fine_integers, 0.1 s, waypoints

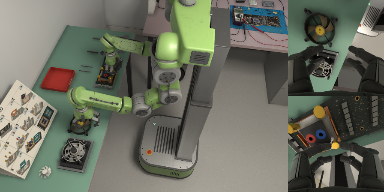R 429 -147 40, -7 2 -100, -36 -93 0, 19, tips 18 -18 131, 18 18 131, -18 17 131, -18 -17 131. L 458 298 114, 0 0 -100, -97 -24 0, 61, tips 18 38 141, 18 -38 140, -18 -39 140, -18 39 140. Base. Camera 43 892 1295, 11 -57 -82, -98 -18 0
42909,-14716,3988,-30763,5646,1128,1935,1794,-1782,13106,1842,1754,13080,-1842,1730,13068,-1842,-1749,13057,45763,29815,11449,24726,-19348,19,6084,1841,3846,14051,1842,-3838,14012,-1842,-3876,13986,-1842,3874,14003,0,0,0

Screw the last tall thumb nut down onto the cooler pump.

42821,-15342,3988,-31384,611,1177,1988,1793,-1956,13123,1842,1726,13067,-1842,1788,13089,-1842,-1808,13077,45725,29825,11467,24637,-19462,0,6055,1841,3858,14050,1842,-3844,14020,-1842,-3874,13966,-1842,3904,14007,-1,0,0
